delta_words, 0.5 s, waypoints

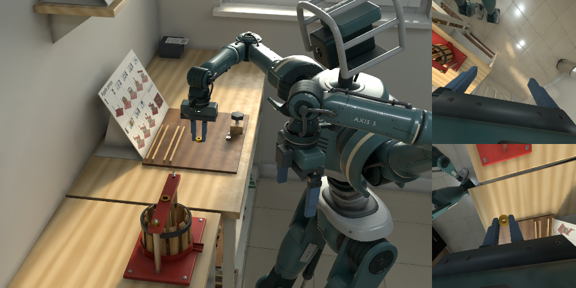R -44 933 1568, -1 100 0, -99 -1 16, 21. L 168 678 923, 0 100 0, 36 0 -93, 110. Base. Camera 1158, 1 52 85, 100 -1 0

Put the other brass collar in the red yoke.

R left 64 up 59 near 154 tipright 1 close 20 L right 0 tipaway 0 B500500500
